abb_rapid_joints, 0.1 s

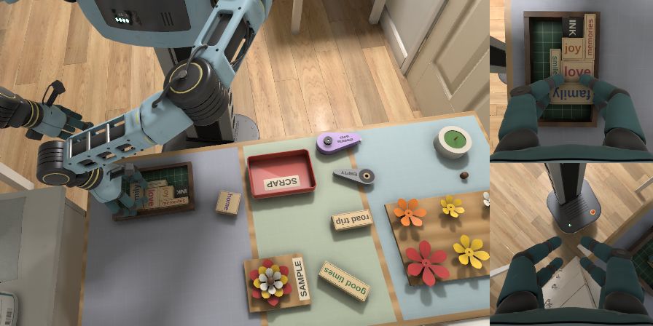R joints 91 69 -106 128 106 -79 -6, 289 -194 93, -37 21 -91, 49 87 0, 26, tips 19 -21 131, 19 21 131, -19 21 131, -19 -21 131. L joints 84 -10 -107 60 -89 97 85, 435 -19 44, -11 39 -91, 97 25 -1, 20, tips 19 18 130, 19 -18 129, -19 -41 131, -19 42 131. Torso joints 678. Base. Camera 703 312 825, -43 -9 -90, -12 99 -5
T_ROB_R: MoveAbsJ [91.0,68.7,-105.8,127.9,106.4,-79.2,-5.7], vmax, fine, tool0;
T_ROB_R: g_MoveTo 25.6;
T_ROB_R: Set_thumb [18.6,-21.1,131.1];
T_ROB_R: Set_index [18.6,20.7,131.2];
T_ROB_R: Set_middle [-18.6,21.3,131.2];
T_ROB_R: Set_ring [-18.6,-21.4,131.1];
T_ROB_L: MoveAbsJ [84.2,-9.9,-106.8,60.4,-88.8,97.1,85.1], vmax, fine, tool0;
T_ROB_L: g_MoveTo 20.1;
T_ROB_L: Set_thumb [18.6,18.4,129.7];
T_ROB_L: Set_index [18.6,-17.9,128.9];
T_ROB_L: Set_middle [-18.6,-40.9,131.4];
T_ROB_L: Set_ring [-18.6,41.6,131.3];
Set_torso [678.3];
Set_base [0.0,0.0,0.0];

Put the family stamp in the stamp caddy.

T_ROB_R: g_MoveTo 25.8;
T_ROB_R: Set_thumb [18.6,-20.5,130.9];
T_ROB_R: Set_index [18.6,21.0,131.2];
T_ROB_R: Set_middle [-18.6,20.7,131.4];
T_ROB_R: Set_ring [-18.6,-20.6,131.4];
T_ROB_L: MoveAbsJ [84.1,-9.9,-106.9,60.2,-88.9,97.0,84.9], vmax, fine, tool0;
T_ROB_L: g_MoveTo 20.2;
T_ROB_L: Set_thumb [18.6,18.3,129.7];
T_ROB_L: Set_index [18.6,-18.2,129.0];
T_ROB_L: Set_middle [-18.6,-28.6,130.4];
T_ROB_L: Set_ring [-18.6,29.5,130.4];
